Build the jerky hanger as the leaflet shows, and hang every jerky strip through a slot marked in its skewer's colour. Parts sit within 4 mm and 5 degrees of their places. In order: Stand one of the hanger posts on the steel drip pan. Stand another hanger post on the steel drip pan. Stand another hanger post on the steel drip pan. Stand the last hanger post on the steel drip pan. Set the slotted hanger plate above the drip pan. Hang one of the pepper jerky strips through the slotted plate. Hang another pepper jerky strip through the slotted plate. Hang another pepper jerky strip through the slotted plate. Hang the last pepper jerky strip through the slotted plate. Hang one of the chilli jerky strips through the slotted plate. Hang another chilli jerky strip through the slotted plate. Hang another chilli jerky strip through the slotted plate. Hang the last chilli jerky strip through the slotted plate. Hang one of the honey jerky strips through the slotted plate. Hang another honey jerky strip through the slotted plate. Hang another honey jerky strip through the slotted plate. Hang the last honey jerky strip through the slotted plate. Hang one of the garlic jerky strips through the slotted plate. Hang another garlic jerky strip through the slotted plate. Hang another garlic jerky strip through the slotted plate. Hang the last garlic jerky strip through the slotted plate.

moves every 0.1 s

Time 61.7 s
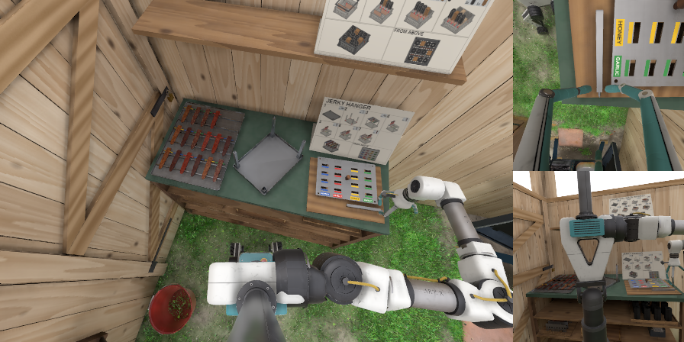C566 R651758317500600500563500577109t500477699i519511700m381569677e644661231

hold
hold
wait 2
Rt500498500i495497500
hold
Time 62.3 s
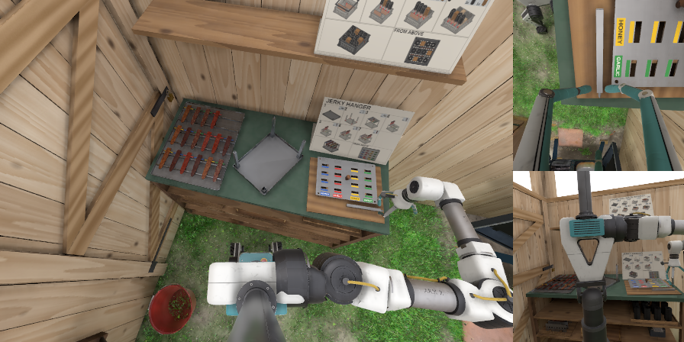C566 R651759317500600500564500577108t500477699i518510700m381569677e644660231

hold
hold
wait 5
R500505502
R500511504
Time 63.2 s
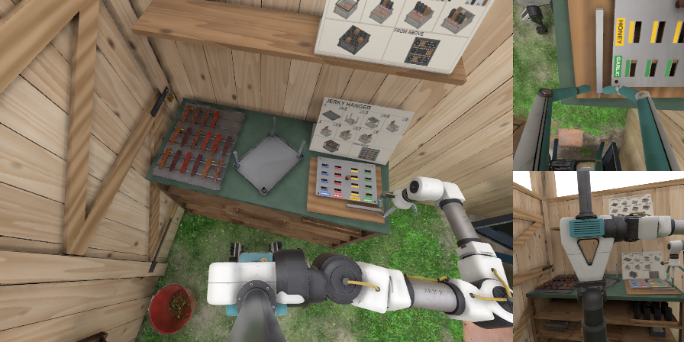C566 R651759317500600500564500577106t500475699i514508700m381569677e644660231

R500516504e502501514
R499516502500500500500e501503511
R499514499
R499510497
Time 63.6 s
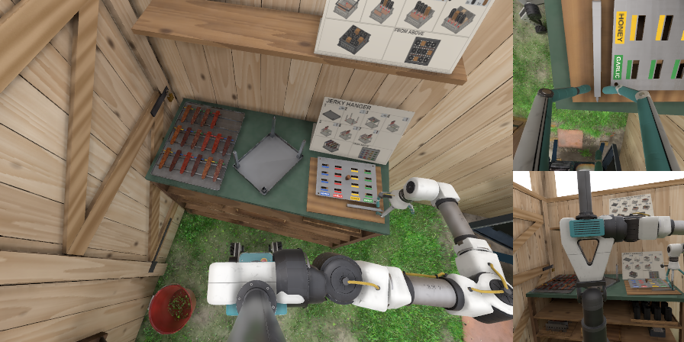C566 R651765318500600500564500577106t500475699i514508700m381569677e645661234

R498507497500500500500
hold
hold
R499499499i500500499
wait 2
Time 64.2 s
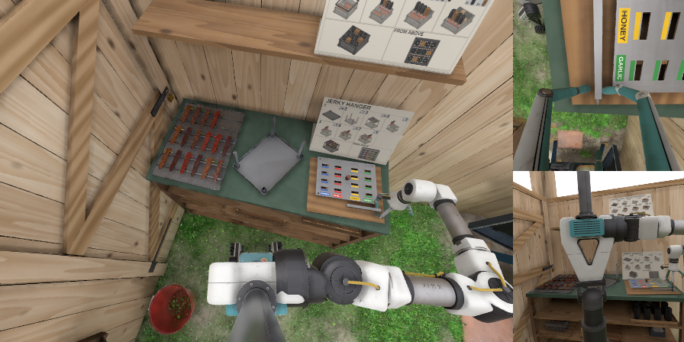C566 R651767318500600500564500577105t500475699i513507699m381569677e645661234

Rt500502501i497499501
hold
Rt500503501
Rt500505500i496497500
Rt500505500
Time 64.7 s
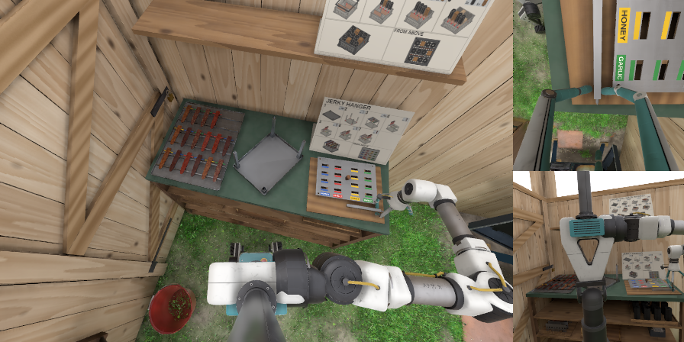C566 R651767318500600500564500577100t500480701i510506700m381569677e645661234

Rt500506500
Rt500506499i498499499
Rt500507498i497498498
Rt500508498i497496498
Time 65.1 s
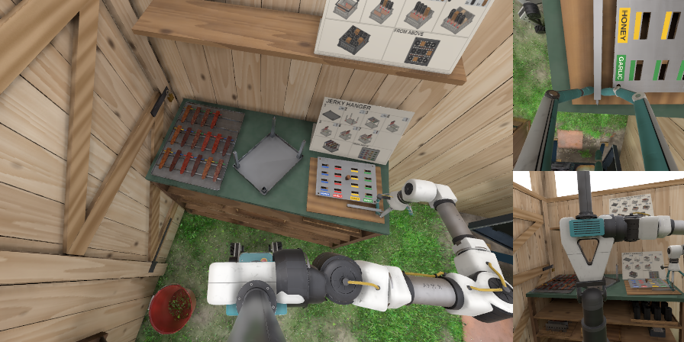C566 R651767318500600500564500577097t500484700i509507700m381569677e645661235

Rt500508498i496494498
Rt500508498i496491498
Rt500508498
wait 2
R498496499
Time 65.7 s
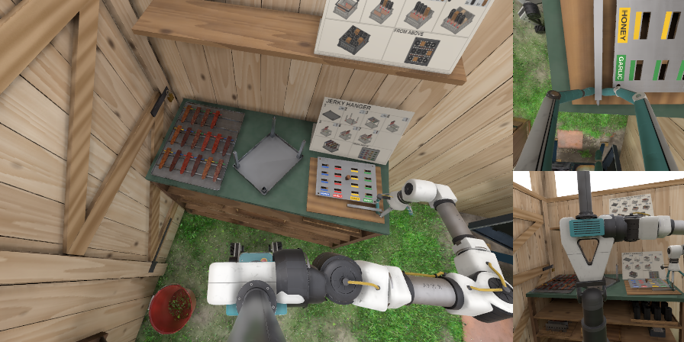C566 R651767318500600500564500577096t500487700i509507700m381569677e645661235

R497492499
R495483500
R493474500
R489463500
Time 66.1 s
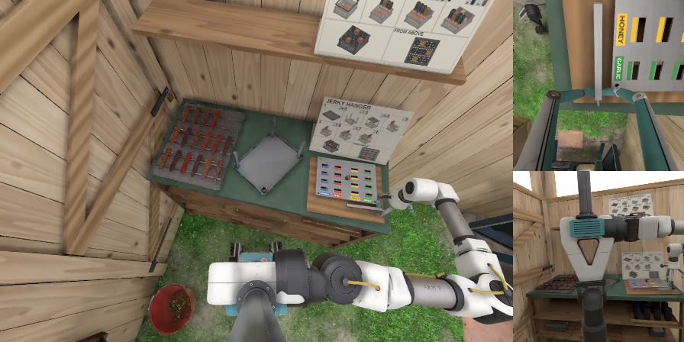C566 R650763318500600500564500577096t500487700i509507700m381569677e644661233

R487455501e498503489
R483449502
R479447503
R475448503
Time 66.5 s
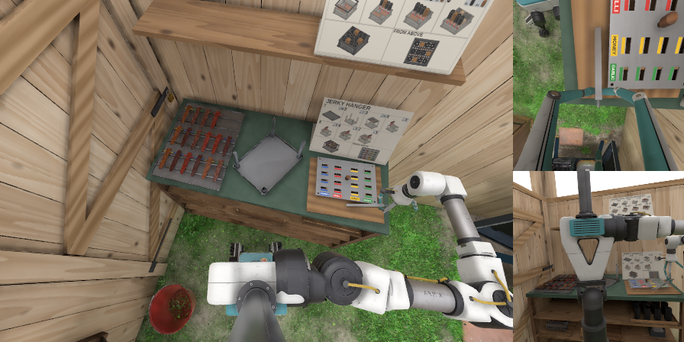C566 R645748319500600500564500577096t500487700i510507701m381569677e644662230

R471449504
R468451505
R465453505e502499509
R462456506500501500500e502500513
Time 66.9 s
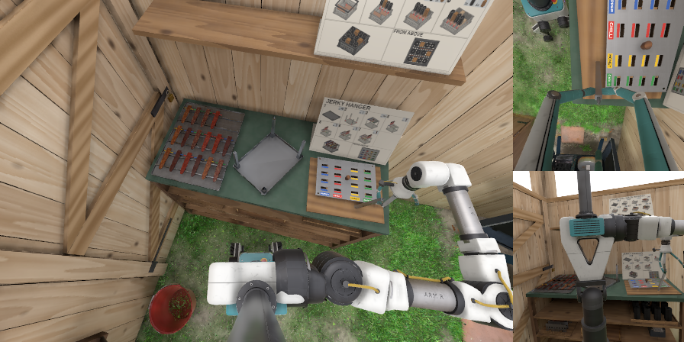C566 R635732320500600500564500577096t500487700i510507701m381569677e644660231

R458459507500502501500
R452464509500504501500
R447471510500505500500
R441480512499506500500
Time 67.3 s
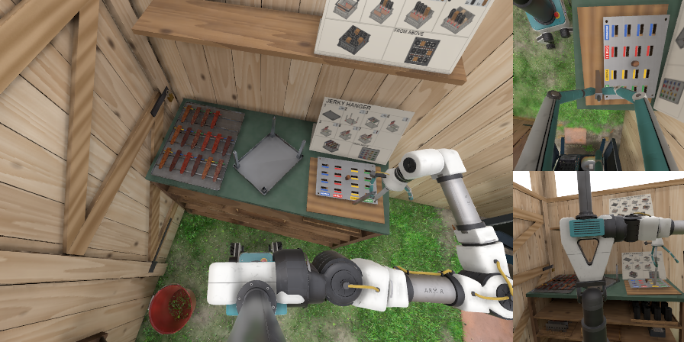C566 R620719323500600501566500575096t500487700i511507701m381569677e645659238

R438487513500508500500
R434494514500509501500
R433497515500510501500
R432499515500510501500
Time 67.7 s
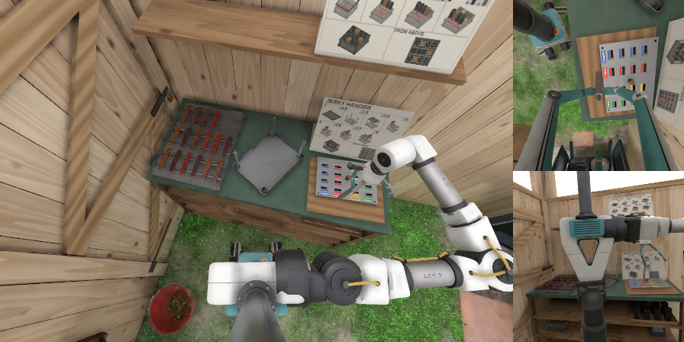C566 R600716328500600500573499568096t500487700i511507701m381569677e645654253

R432499515500510501500
R432500515500510501500e488486555
R431500515500511501500e484483558
R432500515500511501500
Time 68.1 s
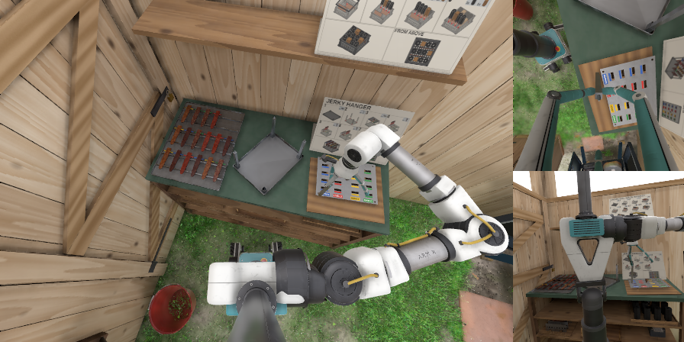C566 R577717333500600500581500559096t500487700i511507701m381569677e641649273

R432499515501511500500
R432499515501510501500
R432500514500510501500
R434500514500510501500
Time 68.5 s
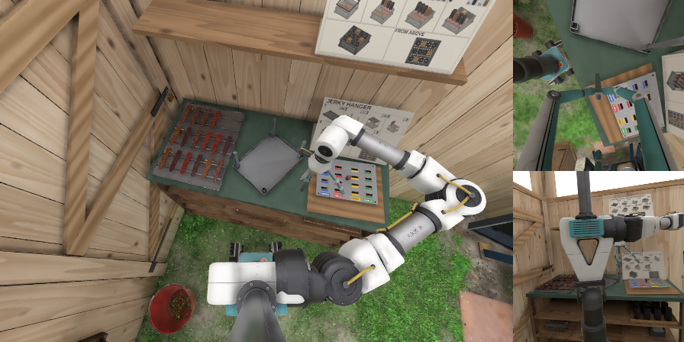C566 R555717338500600500588500548096t500487700i511507701m381569677e631644295

R435501514500510501500e460489552
R437501514501510500500e459490548
R439502513501510501500e458492543
R444502512501509501500
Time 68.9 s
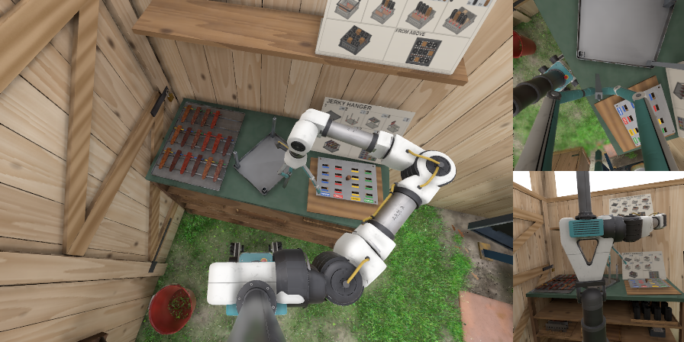C566 R537718343501600500592500539096t500487700i511507701m381569677e616640313

R449502511500509501500
R457502508500507500500
R465502506500506500500
R476501504501504500500
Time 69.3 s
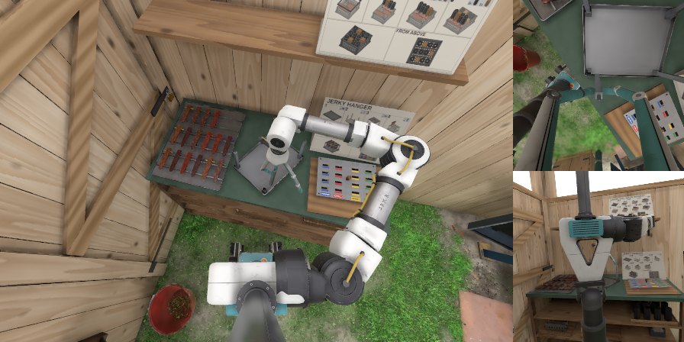C566 R520719346501600499596500529096t500487700i511507701m381569677e604639324

R485500502501503501500
R492499501
hold
hold
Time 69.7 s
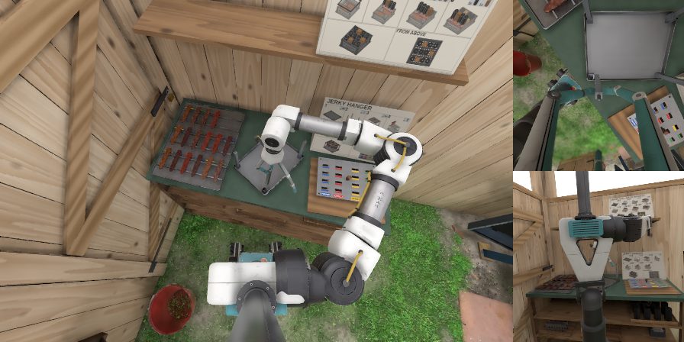C566 R516719347500600500596500526096t500487700i511507701m381569677e601640325

hold
hold
hold
hold
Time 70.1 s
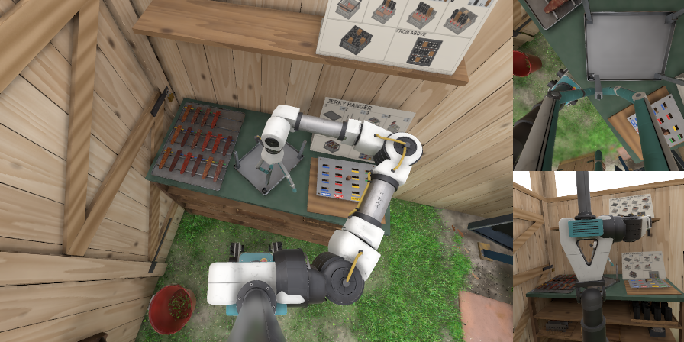C566 R516719348500600500596500526096t500487700i511507701m381569677e601640325

R499499498
hold
hold
hold
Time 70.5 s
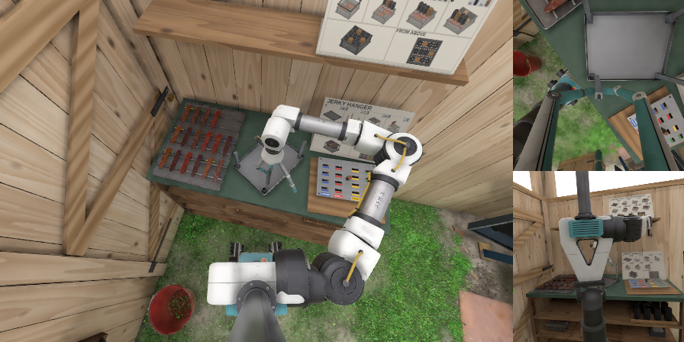C566 R516719347500600500596500526096t500487700i511507701m381569677e601640325

hold
hold
hold
hold
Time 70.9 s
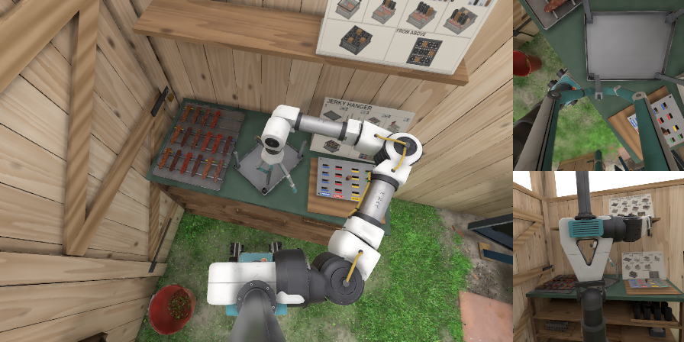C566 R516719347500600500596500526096t500487700i511507701m381569677e601640325

hold
hold
R498500497
R496501495501500499500
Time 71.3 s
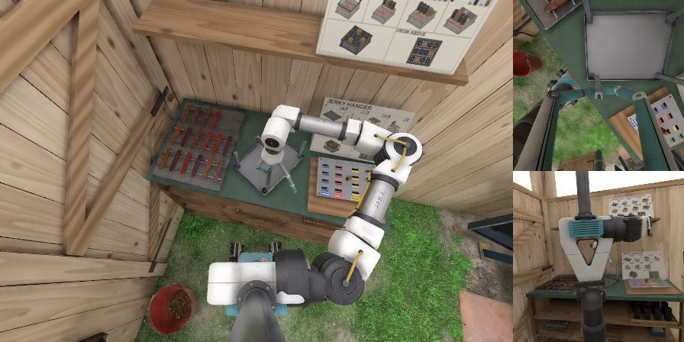C566 R516719347500600500596500526096t500487700i511507701m381569677e601640325

R493503492501499499500
R491503489502499498500
R489504487502499498500
R489504486502498498500
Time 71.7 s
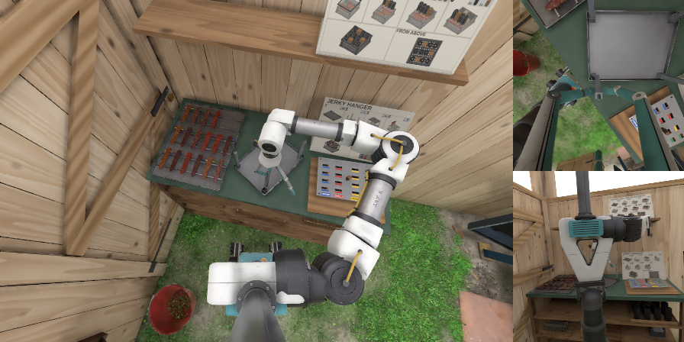C566 R514721344501600502596498527096t500487700i511507701m381569677e599639327

R491504488
R493505491
R497506494
R499508495
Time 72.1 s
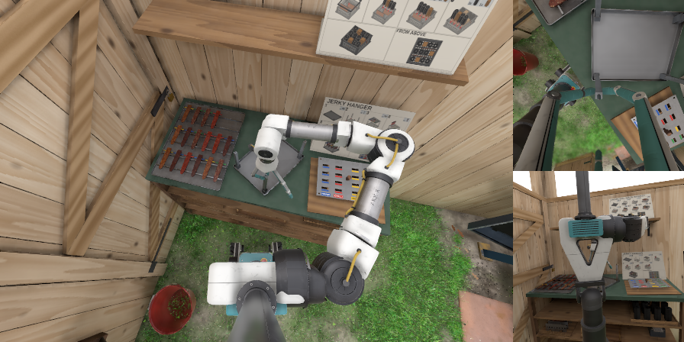C566 R512723342502600503596497529096t500487700i511507701m381569677e597640328

R499508497
R499508498
hold
hold
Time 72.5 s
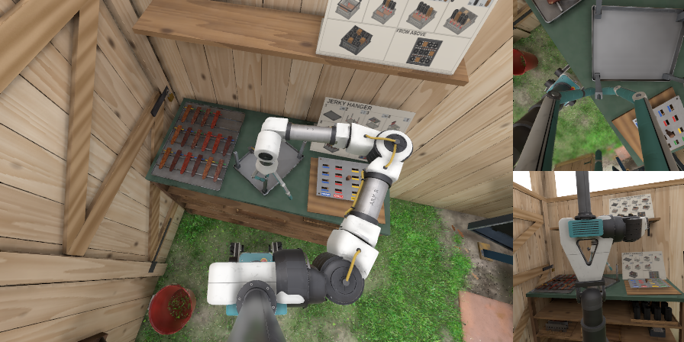C566 R512726341502600503596497529096t500487700i511507701m381569677e597641328

hold
hold
R499506499
R499513499e501504500
R499518499
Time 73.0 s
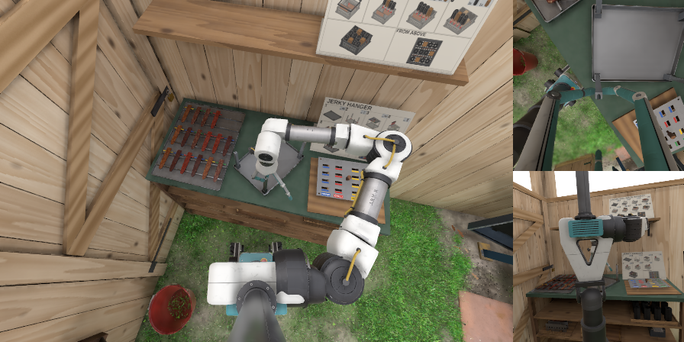C566 R512728341502600503596497529096t500487700i511507701m381569677e597642329

R499517500
R498512499
hold
hold
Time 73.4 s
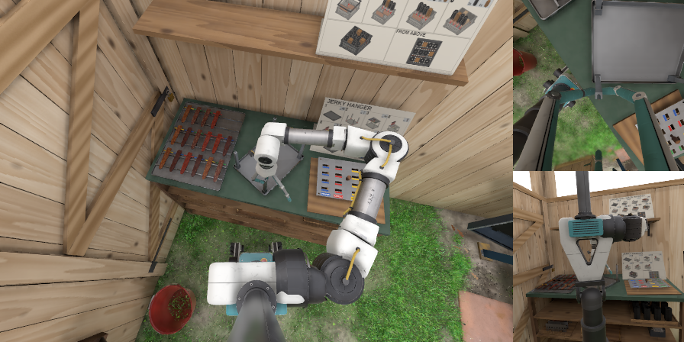C566 R511733341502600503596497529096t500487700i511507701m381569677e596644329

hold
Rt500497499i503502500m506496506
Ri503502499
Rm507496506
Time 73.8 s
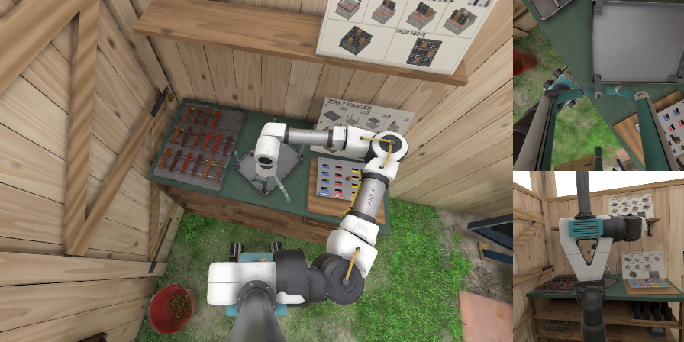C566 R512733341502600503596497529095t500485699i513509700m386565682e596644329

Rt500496500i504502500m507496506
R499499499t500496500i504502500m507496505
Rt500495500i504502499m507496505
Rt500495500i504501499m507496505
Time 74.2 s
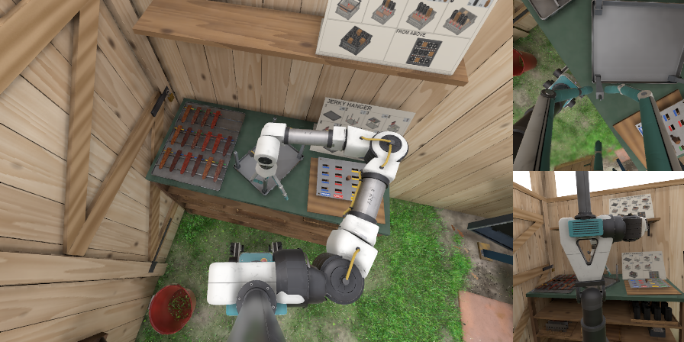C566 R512733341502600503596497529095t500479699i517511700m395560689e596644329

Rt500495501i504502500m507496505
Rt500495500i505502500m507496504
Rm507496504
Ri502501500m507496504
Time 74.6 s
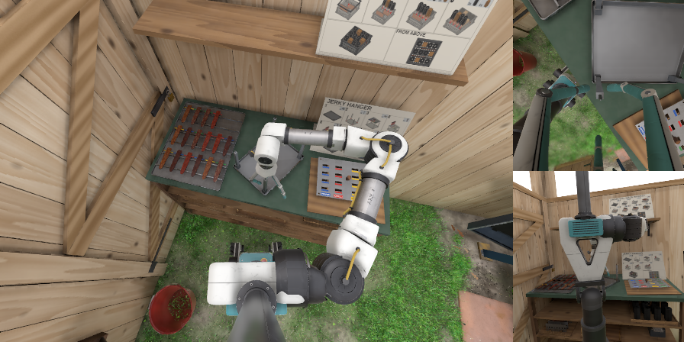C566 R512733341502600503596497529096t500474699i523513699m404555695e596644329

Rm508496504
Rm508496504
Rm508496503
R499494499t500501500i499500500m511494501
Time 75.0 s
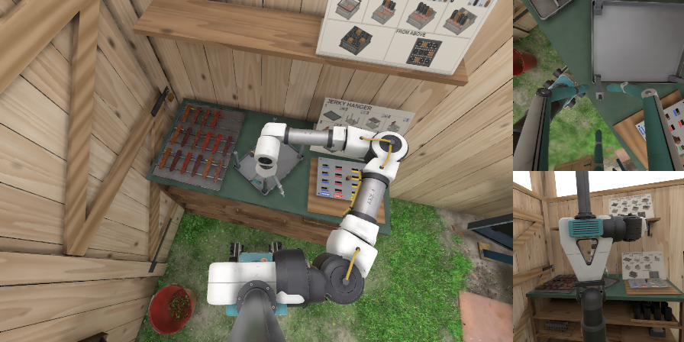C566 R512733341502600503596497529088t500473699i523513700m415549700e596644329

R499485499m513492500
R503474499500502500500
R509465500500506500500m509495500
R524467502500515500500m510494500
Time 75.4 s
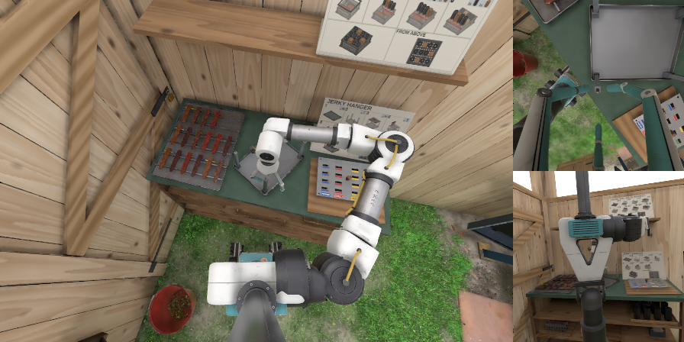C566 R514725341502600503597497525075t500474699i522513700m430541700e598641328

R542477505500526500500m510494500
R556490507500535500500m510494500
R564499508500540500500m510494500e550502460
R566503508500542500500m510494500
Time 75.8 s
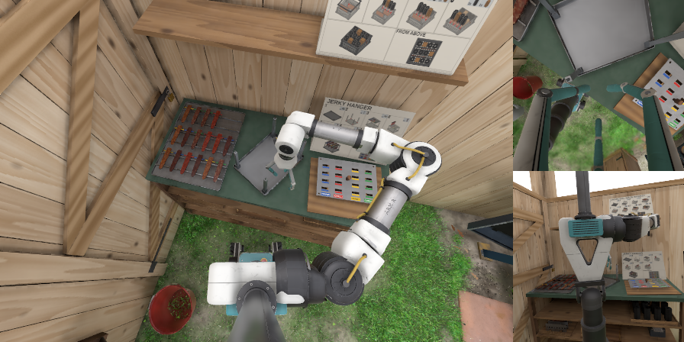C566 R532721344503600502599498486065t500474699i522513700m444532700e612640318

R566506508500542500500m510494500
R565507508500542500500m510494500
R565510508500542500500m510494500
R565511508500542500500m510494500
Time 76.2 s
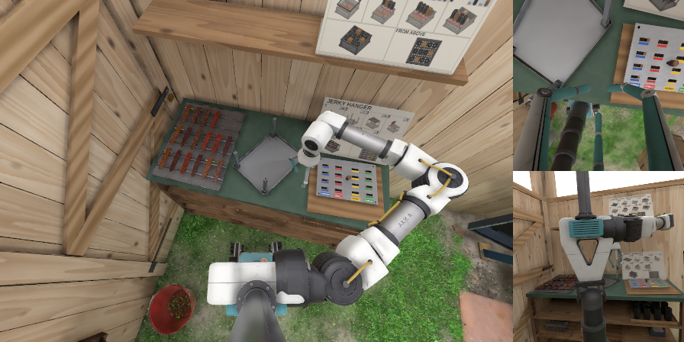C566 R554724348502600500580498441054t500474699i522513700m457525699e626643303

R565513508500541500500m510494500e530510456
R564513508500541500500m510494500
R564513508501541500500m510494500
R564513508501541500500m511494500
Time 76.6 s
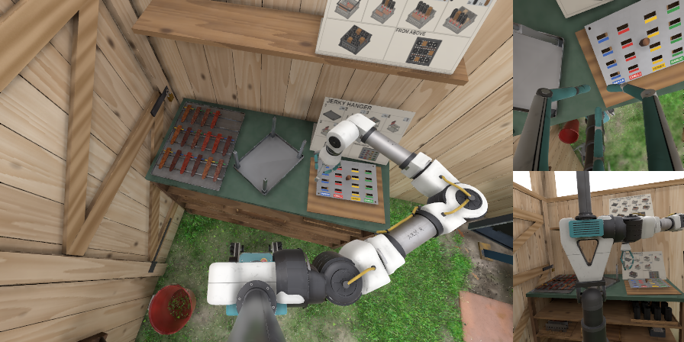C566 R576729351501600499544499410044t500474699i522513700m470517700e635646290

R565514508501541500500t500501500i499499500m501500500
R565513508500541500500t500506499i492495498m505497499
R565513508500542500500t500499500i501500500m502499500
R564513508500542500500m504498500
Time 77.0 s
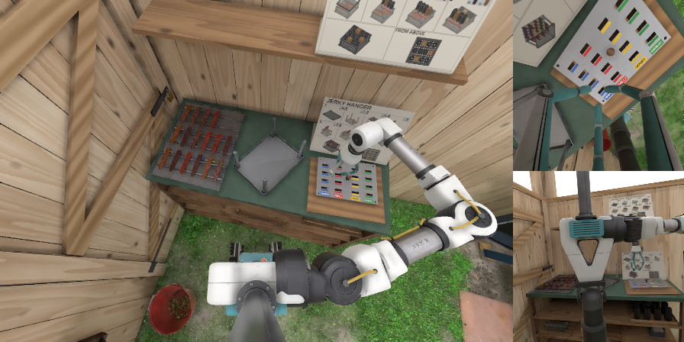C566 R597734354500600498496498400038t500476699i520511699m475514699e640650279

R563515508501541500500t500497501m503499500
R556519506501536499500m502499500e504505485
R544526504501528499500e504505492
R528529503501518499500e501504498
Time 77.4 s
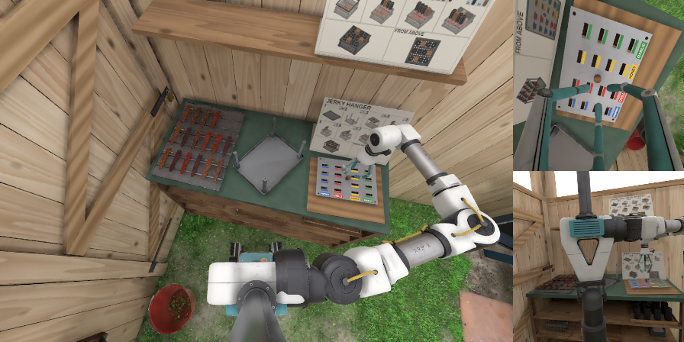C566 R615742357500600499458499409039t500474700i522513699m477513699e641653274

R514527501501510499500
R505519500
R501510499
R499505499500500500500
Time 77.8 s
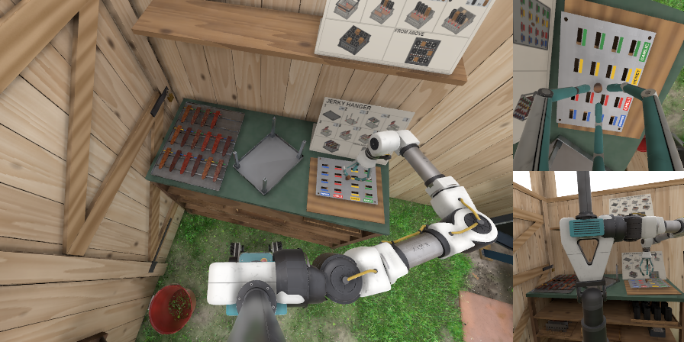C566 R618748357500600499452500412039t500474700i522513699m477513699e641654274

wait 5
R499498499
hold
hold
R497505500
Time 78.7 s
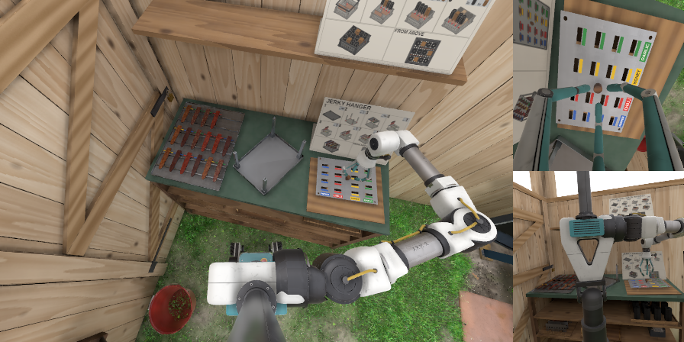C566 R618749357500600499453499412039t500474700i522513699m477513699e641654274

R496513501
R496520501
R497522500
R498520499
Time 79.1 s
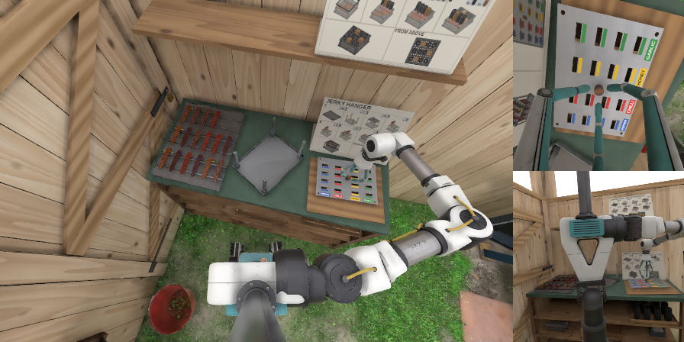C566 R617755358500600499453499412039t500474700i522513699m477513699e641655276

R498516499
R499511499
hold
R499502499
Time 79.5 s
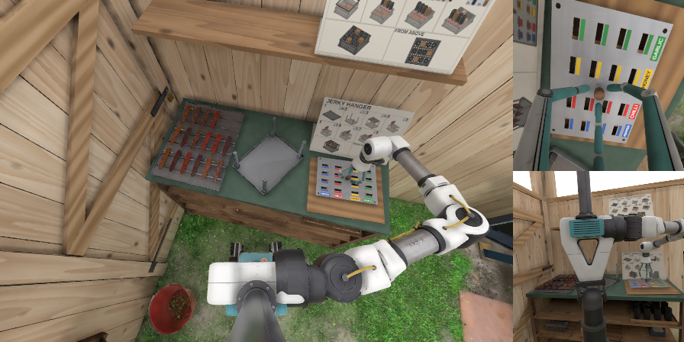C566 R617759358500600499453499412039t500474700i522513699m477513699e640657277

hold
hold
hold
Rt500503500i498499500m502499500
Rt500505500i496498500m504497500
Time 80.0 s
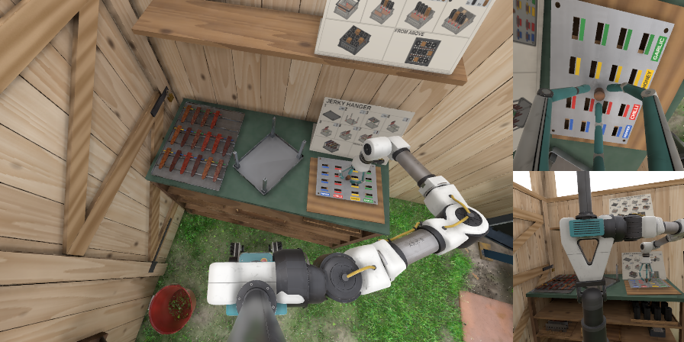C566 R617760358500600499453499412038t500475700i522513699m478513699e640657277

Rt500505500i496498500
Rt500505500i496498500m504498500
Rt500505500i496498500m504498500
Rt500505500i496498500m504498500
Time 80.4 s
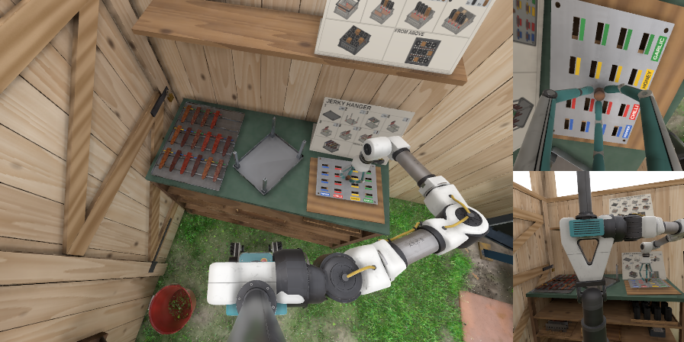C566 R617760358500600499453499412025t500483700i517510699m483510699e640657277

Rt500505500i496498500m504498500
Rt500505500i499500500m504498500
Rt500501500m504498500
Rt500502499i499499499m500499500
Rt500509497i489493496m508495497
Rt500515494i482489493m515491493
Rt500516494i482489493m517490493
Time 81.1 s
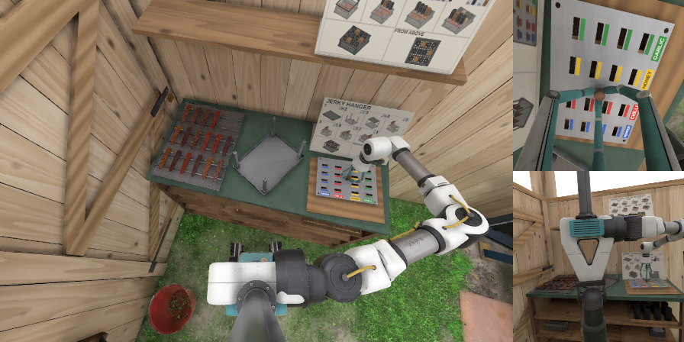C566 R617760358500600499453499412016t500487699i514509699m488507699e640657277

R498498498i482489493
Ri481489493m517490493
hold
Ri480488492
Rt500516494m518489492
Ri479488492m519489492
R499496499t500517494i479487491
R499494498i478487491m520488491
R498488497
R498479496t500519493i475485489m523487490
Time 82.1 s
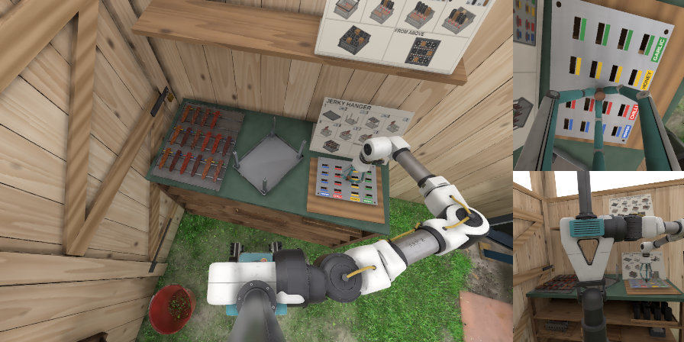C566 R617759357500600499453499412016t500488699i514509699m488507699e640656276

R497470493
R497461491500499500500
R496454489500498500500
R496449488500497500500
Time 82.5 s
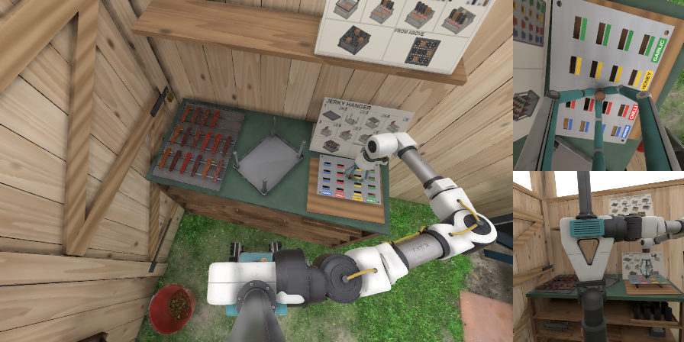C566 R616748355500600499453499412016t500488699i514509699m488507699e642655272

R495447486500497500500
R494445485500496500500
R492444486500495500500
R489444487500493500500
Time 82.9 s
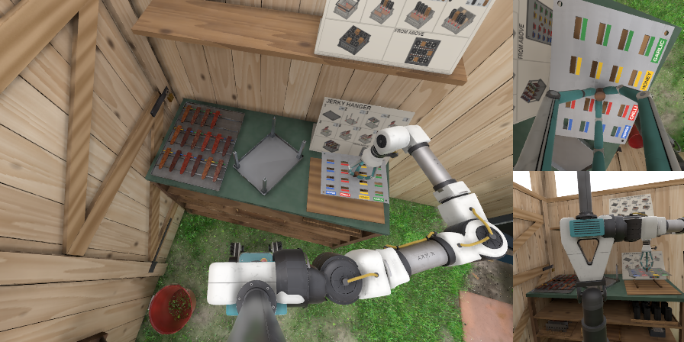C566 R615731351500600500457500410016t500488699i514509699m488507699e643653266

R482449491499492500500
R475455496499490500500e497490507
R465464502499489500500e495488518
R457474508499487499500e493486525
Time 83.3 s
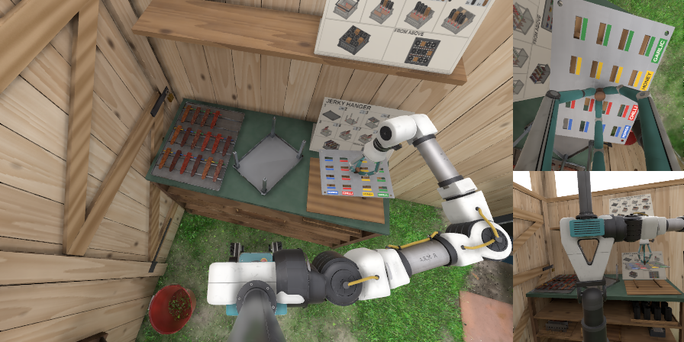C566 R608716349500600500467500406016t500488699i514509699m488507699e642650268

R451483514500487499500
R448490517500486500500
R446495519500486500500
R445498520500486500500t500518493i476484489m524487489
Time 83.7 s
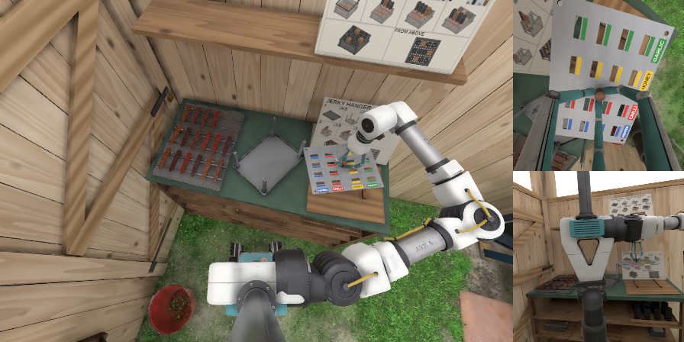C566 R592712355501600499483499402016t500488699i514509699m488507699e638645280

R445498520500486500500
R445498520500486501500
R446497520500486501500e476492540
R446498520500486501500e474491539
